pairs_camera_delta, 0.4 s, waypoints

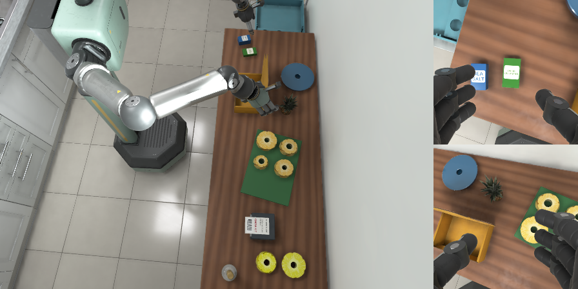R 201 -177 1098, 51 4 86, 28 94 -21, 62, tips 0 -40 145, 23 39 146, 0 39 146, -23 39 146. L 173 -612 1423, 34 19 92, 15 95 -26, 65, tips 0 42 145, 23 -40 146, 0 -40 146, -23 -40 146. Base. Camera 1333, -1 -36 -93

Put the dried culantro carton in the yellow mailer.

R: position x=+2 y=+35 z=+91 grip=+1 thumb thumb_x=+0 thumb_y=+0 thumb_z=+0 index index_x=+0 index_y=+0 index_z=+0 middle middle_x=+0 middle_y=+0 middle_z=+0 ring ring_x=+0 ring_y=+0 ring_z=+0 | L: position x=+1 y=+36 z=+91 grip=+1 thumb thumb_x=+0 thumb_y=+1 thumb_z=+0 index index_x=+0 index_y=+0 index_z=+0 middle middle_x=+0 middle_y=+0 middle_z=+0 ring ring_x=+0 ring_y=+0 ring_z=+0 | base forward=+0 left=+0 turn_left=+0.0
